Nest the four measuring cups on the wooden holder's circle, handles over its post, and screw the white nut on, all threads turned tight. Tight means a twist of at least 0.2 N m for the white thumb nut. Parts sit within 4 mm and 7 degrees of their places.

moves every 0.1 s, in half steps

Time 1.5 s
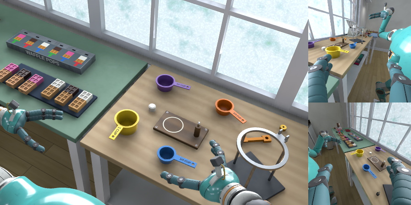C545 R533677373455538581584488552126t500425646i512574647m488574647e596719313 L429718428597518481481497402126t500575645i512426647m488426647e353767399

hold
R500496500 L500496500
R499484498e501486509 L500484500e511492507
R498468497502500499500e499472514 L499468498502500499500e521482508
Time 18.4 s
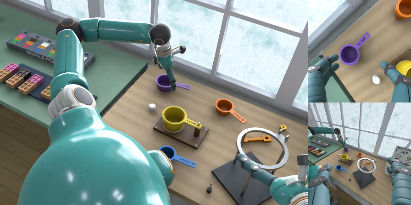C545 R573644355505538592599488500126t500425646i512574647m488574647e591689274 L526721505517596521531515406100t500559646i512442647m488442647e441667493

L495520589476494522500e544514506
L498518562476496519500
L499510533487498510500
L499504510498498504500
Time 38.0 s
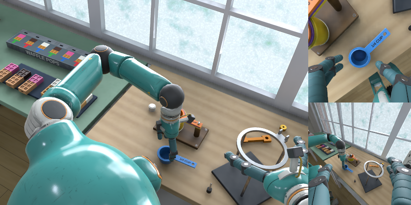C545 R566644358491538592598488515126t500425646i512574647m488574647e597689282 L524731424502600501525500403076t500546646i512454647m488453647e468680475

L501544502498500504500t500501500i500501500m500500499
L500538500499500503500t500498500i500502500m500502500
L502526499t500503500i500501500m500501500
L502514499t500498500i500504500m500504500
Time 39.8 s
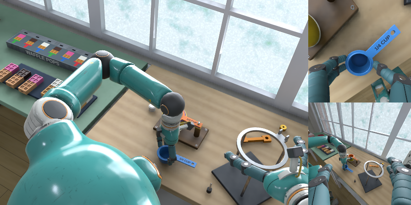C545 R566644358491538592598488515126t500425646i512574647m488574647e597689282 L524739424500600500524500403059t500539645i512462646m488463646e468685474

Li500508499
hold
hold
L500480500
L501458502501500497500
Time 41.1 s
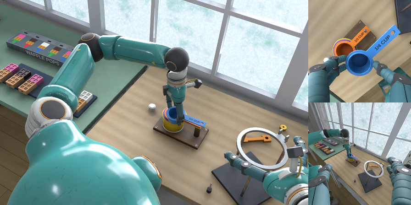C545 R566644358491538592598488515126t500425646i512574647m488574647e597689282 L531714449506600502519501402059t500539645i512462646m488463646e461670477

L511496526494502513500
L502500508
L500500500
hold
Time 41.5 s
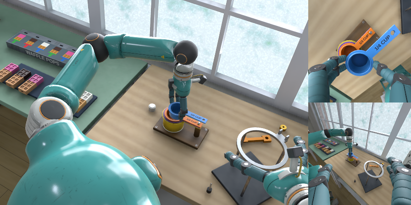C545 R566644358491538592598488515126t500425646i512574647m488574647e597689282 L533713452500600500518500402059t500539645i512462646m488463646e464670477

L499502503
L498508520502500496500
L494514536
L492514537502500496500
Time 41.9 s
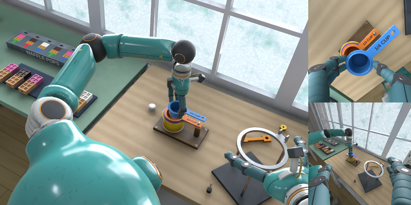C545 R566644358491538592598488515126t500425646i512574647m488574647e597689282 L532715456501600501518500402059t500539645i512462646m488463646e461670477

L495512531502500496500
L499514517504500500500
L500520504504500502500
L501520497503500505500
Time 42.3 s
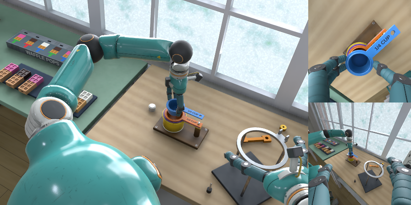C545 R566644358491538592598488515126t500425646i512574647m488574647e597689282 L531719461502600503518503402059t500539645i512462646m488463646e459672478

L502518499503500505500
L501518502502500503500
L500518500502500503500
L502516499502500503500
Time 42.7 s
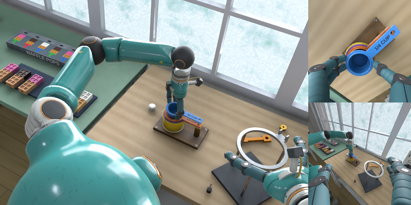C545 R566644358491538592598488515126t500425646i512574647m488574647e597689282 L531723461498600505518505402059t500539645i512462646m488463646e461673477

L502514499
L500512500
L500510500
hold
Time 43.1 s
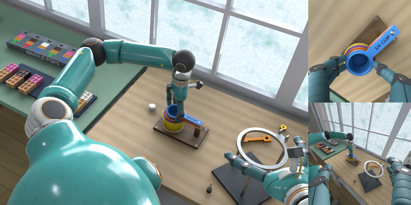C545 R566644358491538592598488515126t500425646i512574647m488574647e597689282 L532725461498600505518506402059t500539645i512462646m488463646e461675477

hold
hold
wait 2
L500500500
L502500499
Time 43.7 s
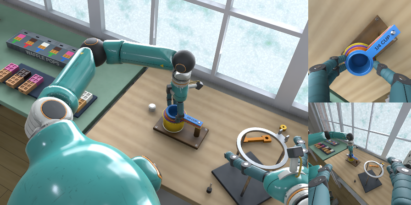C545 R566644358491538592598488515126t500425646i512574647m488574647e597689282 L532726460497600505518506402059t500539645i512462646m488463646e461675477

hold
L502500499
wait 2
L500500500500502500500t500495500i500504500m500503500
Lt500499500i500500501m500500501
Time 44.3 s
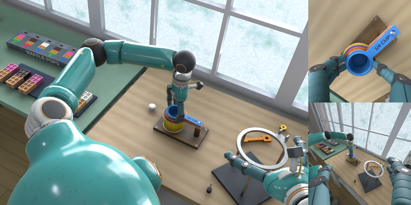C545 R566644358491538592598488515126t500425646i512574647m488574647e597689282 L532726460497600505517506402059t500539645i512462646m488463646e462675477

L500498500t500502500i500498500m500498500
L500494500t500503500i500497500m500497500
L500478500t500504500i500496500m500496500
L498464501499496498500t500507500i500494500m500493500
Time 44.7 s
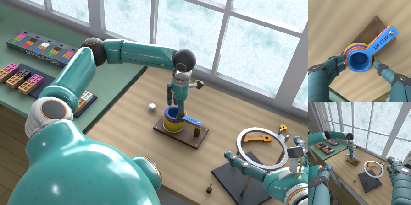C545 R566644358491538592598488515126t500425646i512574647m488574647e597689282 L532724460497600505517506402065t500542645i512459647m488460647e462674477

L493464504502482492500t500505500
L486474511505464485500
L478488518508452481500e451488508
L477500523505444478500
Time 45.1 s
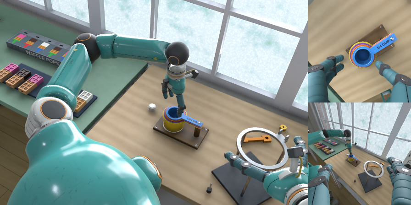C545 R566644358491538592598488515126t500425646i512574647m488574647e597689282 L529718463506599509541506409075t500546645i512455647m488454647e455671478

L475508524502442480500
L473512525500440484500
L473512525498440485500
L475514524494440487500
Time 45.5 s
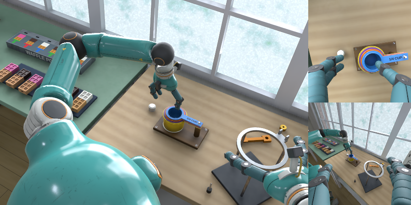C545 R566644358491538592598488515126t500425646i512574647m488574647e596689282 L524720468514598515577499436075t500546645i512455647m488454647e444671479

L476516526492438491500
L478516525492438491500
L478516525492438491500
L477518523490440492500
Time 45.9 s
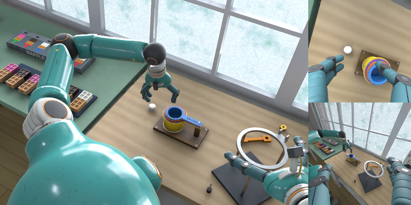C545 R566644358491538592598488515126t500425646i512574647m488574647e597689282 L519723474514598516597489479075t500546645i512455647m488454647e437673479

L478520522488440496500
L479520524486440499500
L481518523485444502500
L484516519487448501500
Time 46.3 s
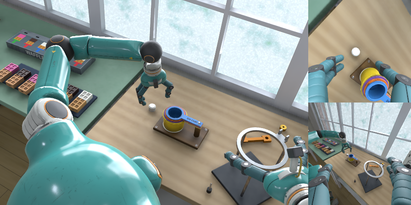C545 R566644358491538592598488515126t500425646i512574647m488574647e596689282 L514728479509599511596488524075t500546645i512455647m488454647e434675479

L486514515489458502500
L490510511490470503500
L494506506494484501500
hold
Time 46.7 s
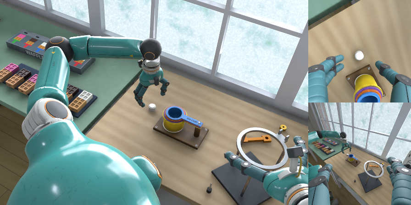C545 R566644358491538592598488515126t500425646i512574647m488574647e596689282 L511730481506600506588492548075t500546645i512455647m488454647e433676479

L500500500
hold
L501502502t500496500i500504500m500504500
L505516504496500505500t500488500i500512500m500512500
L506532506491500508500t500488500
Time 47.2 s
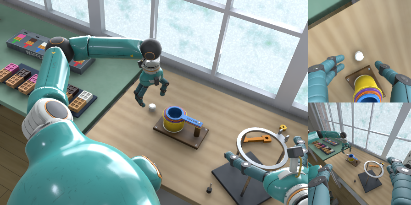C545 R566644358491538592598488515126t500425646i512574647m488574647e596689282 L511731482504600505588494548068t500543645i512458647m488458647e434677479

L506542506491500508500t500488500i500512500m500512500
L503544505494500506500
L501538502i500503499m500503499
L500528500t500497500i500504500m500503500
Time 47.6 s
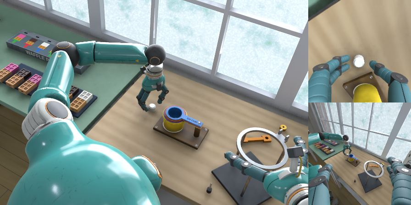C545 R566644358491538592598488515126t500425646i512574647m488574647e596689282 L512740482500600500588500548046t500532646i512469647m488469647e437681479

L500514500t500499500i500502500m500501500
Lt500496499i500504500m500504500
L500500500t500499500i500501500m500501500
Lt500496499i500503499m500503499
Lt500497500i500504500m500504500
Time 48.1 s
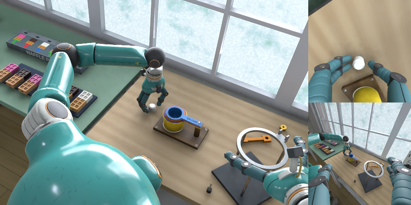C545 R566644358491538592598488515126t500425646i512574647m488574647e596689282 L512742482500600500588500548039t500528645i512473646m488472646e437682479

Lt500489500i500512500m500512500
Lt500489501
Lt500489500i500512500m500511500
Lt500500499i500501500m500501500
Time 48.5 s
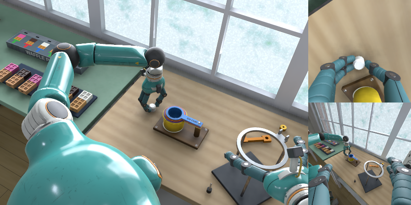C545 R566644358491538592598488515126t500425646i512574647m488574647e596689282 L512742482500600500588500548022t500520646i512482647m488480647e437682479

Lt500495497i500503498m500504498
Lt500489495i500507496m500508496
Lt500486494i500510496m500510496
Lt500487495
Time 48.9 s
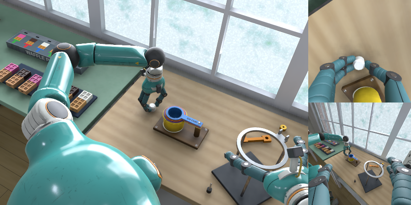C545 R566644358491538592598488515126t500425646i512574647m488574647e596689282 L512742482500600500588500548020t500519644i512483646m488481646e437682479

Lt500486495i500510497m500510497
Lm500511497
hold
Lt500487495
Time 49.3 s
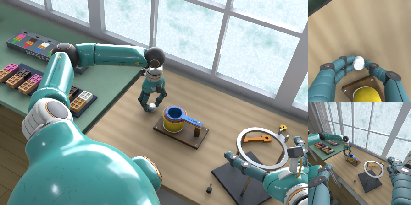C545 R566644358491538592598488515126t500425646i512574647m488574647e596689282 L512742482500600500588500548020t500518644i512482646m488481646e437682479

hold
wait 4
L500478500
L502456499502498499500
L508442493510488489500
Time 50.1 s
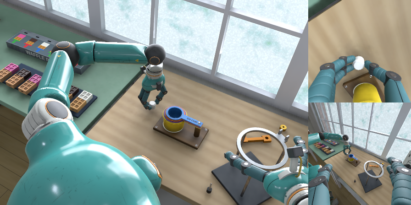C545 R566644358491538592598488515126t500425646i512574647m488574647e596689282 L512738483501600501587499548020t500518644i512482646m488481646e437680479

L516438484518478480500
L528432474523466472500
L543428463521458464500
L557428454510452466500e527480502
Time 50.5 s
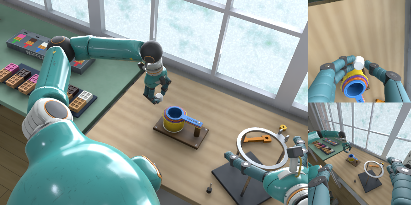C545 R566644358491538592598488515126t500425646i512574647m488574647e596689282 L519723477519596519571473565020t500518644i512482646m488481646e435675479

L570434446494450471500
L587458438483448475500
L595484433477448481500
L595500433472448496500
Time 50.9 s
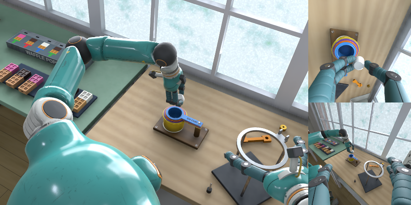C545 R566644358491538592598488515126t500425646i512574647m488574647e597689282 L538713464529594520534471589020t500518644i512482646m488481646e453675479

L594508439467450508500
L583512448470456520500
L567514457473464528500e609484453
L550510467480474529500e585468458
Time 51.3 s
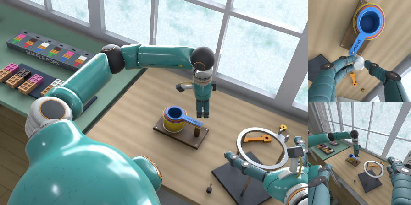C545 R566644358491538592598488515126t500425646i512574647m488574647e597689282 L555715452511599505504494600020t500518644i512482646m488481646e479675470

L534506479487480522500e561468466
L517502490493490511500e532482479
hold
hold
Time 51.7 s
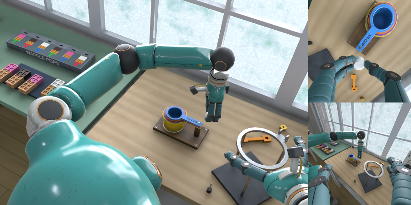C545 R566644358491538592598488515126t500425646i512574647m488574647e596689282 L560716449500600500495500600020t500518644i512482646m488481646e488671465

hold
L485504502502500499500
L469508502
L464512503
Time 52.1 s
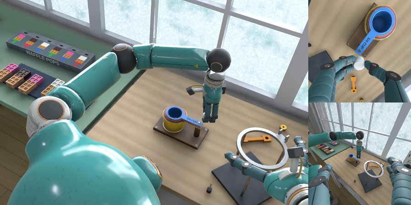C545 R567644358491538592598488515126t500425646i512574647m488574647e596689282 L556717449500600500495500600020t500518644i512482646m488481646e485672467

L469516502
L480520502
L493520500
L499512498
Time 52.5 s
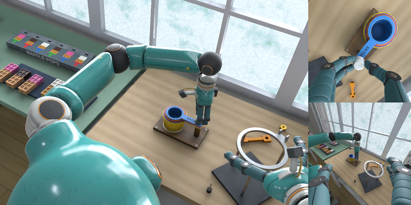C545 R566644358491538592598488515126t500425646i512574647m488574647e596689282 L552721450500600500495500600020t500518644i512482646m488481646e480674469

Lt500488496m500512496
hold
hold
L501502502
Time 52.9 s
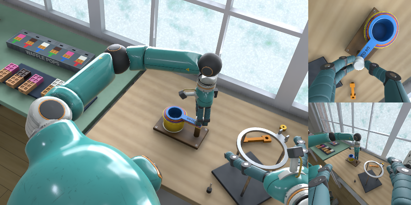C545 R566644358491538592598488515126t500425646i512574647m488574647e596689282 L552722449500600500496500600020t500518645i512482646m488481646e480675469

L501504502500502500500
L498504501500516500500
L499504503500536500500
L501504502501556502500
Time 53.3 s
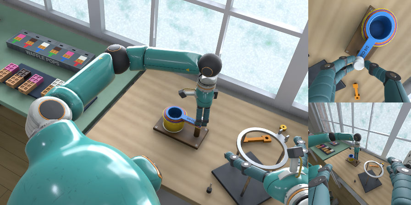C545 R566644358491538592598488515126t500425646i512574647m488574647e596689282 L552722449500600500509500600020t500518645i512482646m488481646e480675469

L501504502501574502500
L501504502500586500500
L500504500502590499500
L500504500502590499500
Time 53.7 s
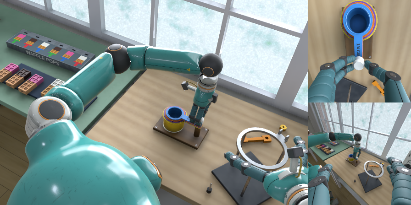C545 R566644358491538592598488515126t500425646i512574647m488574647e596689282 L553722449500600500564500577020t500518645i512483646m488481646e481674469

L500504500500590500500
L502504499500590500500
L501504497502592499500
L499502498502592499500
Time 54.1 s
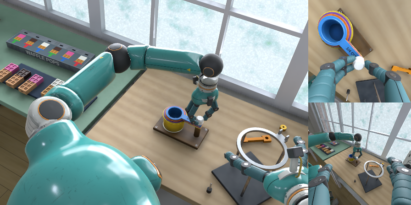C545 R566644358491538592598488515126t500425646i512574647m488574647e596689282 L553722449500600500598500519020t500518645i512483646m488481646e481673469

L499502498500590500500
L499504498501590502500
L498504497502590499500
L498504497500590500500
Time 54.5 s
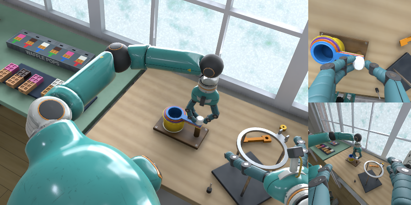C545 R566644358491538592598488515126t500425646i512574647m488574647e596689282 L553722449500600500589500454020t500519645i512483646m488481646e481673469

L496504498500590500500
L496504498500592500500
L496504498500592500500
L496504498500590500500
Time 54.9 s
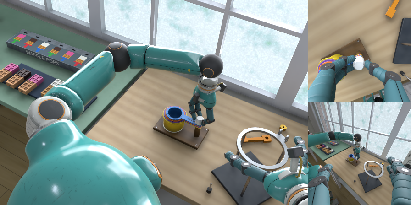C545 R566644358491538592598488515126t500425646i512574647m488574647e596689282 L553722449500600500539500408020t500519645i512483646m488482646e481672469

L495504499500590500500
L495504499501590502500
L495504499503590501500
L495504499500590500500
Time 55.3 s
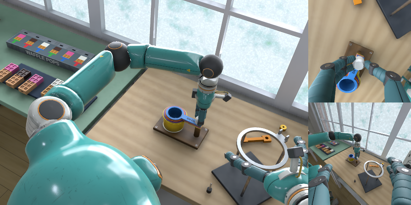C545 R567644358491538592598488515126t500425646i512574647m488574647e596689282 L553722448500600500473500404020t500519645i512483646m488482646e481672469

L494504501500592500500
L494504501501592502500
L494504501501590502500
L495504503500590500500
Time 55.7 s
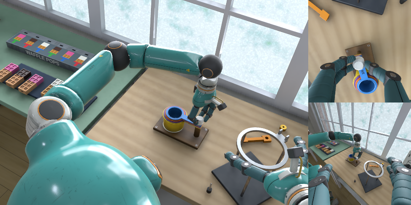C545 R567644358491538592598488515126t500425646i512574647m488574647e596689282 L552722448500600500418500442020t500519645i512483646m488481646e480672470

L495504503500590500500
L495504503501590502500
L496504505501586502500
L496504505500556500500
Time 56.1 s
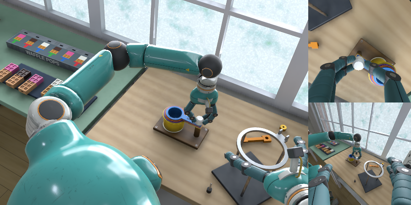C545 R566644358491538592598488515126t500425646i512574647m488574647e596689282 L552722449500600500400500505020t500518645i512483646m488481646e480671470

L497504502500522500500
L497504502
hold
L500500500500500500500
L498498501
L497496502
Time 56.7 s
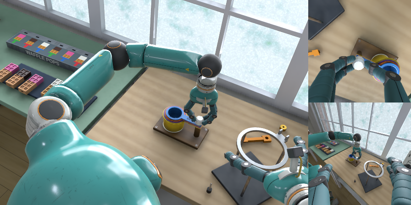C545 R566644358491538592598488515126t500425646i512574647m488574647e596689282 L552722449500600499401500515020t500518645i512482646m488481646e480671470

hold
hold
hold
L500500500
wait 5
L500500500
hold
Lt500491497i500508498m500509497
L498498501500498500500t500497499i500503499m500503499
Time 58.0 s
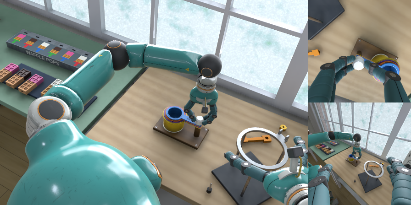C545 R566644358491538592598488515126t500425646i512574647m488574647e596689282 L552722449500600500401500514020t500518645i512482647m488481646e480671470

L497496502500496500500t500501500i500499500m500499500
L498498504501486502500t500502500i500498500m500498500
L499500503501468502500t500503500i500497500m500497500
L500502500500434500500t500504500i500496500m500497500
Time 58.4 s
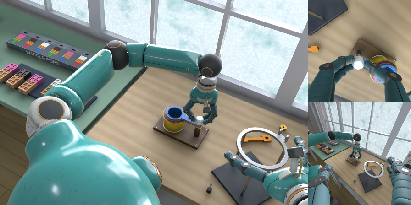C545 R566644358491538592598488515126t500425646i512574647m488574647e596689282 L552722449500600500400500502025t500520645i512479647m488478647e480671470

L500504500500402500500t500505500i500495499m500496500
L502504499500388500500m500498500
L501502497498384501500i500498500
L501500497498384501500
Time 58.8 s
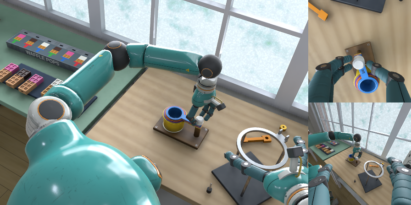C545 R566644358491538592598488515126t500425646i512574647m488574647e596689282 L552722449500600500429500429033t500525645i512475646m488475647e480672470

L502500499500386500500t500501500
L504500500500386500500i500501500
L503500498500384500500
L502500499500384500500
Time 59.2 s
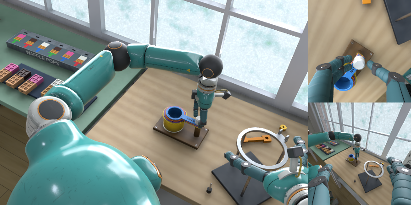C545 R566644358491538592598488515126t500425646i512574647m488574647e596689282 L552722448500600500509500400034t500526645i512475647m488475647e481672469

L503500501500384500500
L502500503497384499500
L501500502497386499500
L501500502500386500500
